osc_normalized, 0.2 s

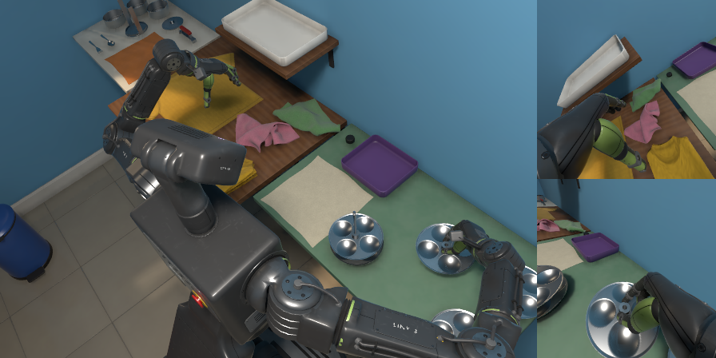R 494 -270 74, -21 45 -87, 90 43 0, 7, tips 15 30 124, 17 61 125, 6 44 63, -10 42 56, -22 42 51. L 377 429 318, 0 0 -100, -100 0 0, 96, tips 15 12 123, 21 -106 124, 4 -106 125, -13 -107 122, -28 -104 102. Base. Camera -121 -529 1182, 33 55 -77, 72 -67 -18

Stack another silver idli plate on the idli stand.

[-0.085, 0.143, 0.207, -0.005, 0.012, -0.002, 1.00, 0.000, 0.000, 0.000, 0.000, 0.000, 0.000, 0.000, 0.000, 0.000, 0.000, 0.000, 0.000, 0.000, 0.000, 0.000, -0.002, -0.001, 0.001, 0.000, 0.000, 0.000, -1.00, 0.000, 0.000, 0.000, 0.000, 0.000, 0.000, 0.000, 0.000, 0.000, 0.000, 0.000, 0.000, 0.000, 0.000, 0.000, 0.000, 0.000, 0.000]
